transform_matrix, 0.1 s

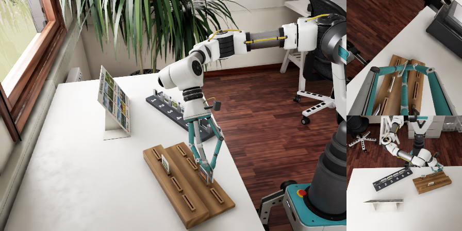R 559 204 121, -17 59 -79, 96 26 -1, 0, tips 0 -7 199, 5 3 199, -5 4 199. Camera 647 819 744, 1 -82 -57, -100 2 -5
matrix: -0.204 0.965 -0.166 0.559 0.763 0.262 0.591 0.204 0.613 -0.006 -0.790 0.121; gripper: 0.000; thumb: 0.000 -0.007 0.199; index: 0.005 0.003 0.199; middle: -0.005 0.004 0.199

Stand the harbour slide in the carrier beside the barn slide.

matrix: -0.037 0.998 -0.045 0.557 0.792 0.056 0.607 0.180 0.609 -0.014 -0.793 0.127; gripper: 0.006; thumb: 0.000 0.006 0.194; index: -0.008 -0.008 0.193; middle: 0.008 -0.006 0.193
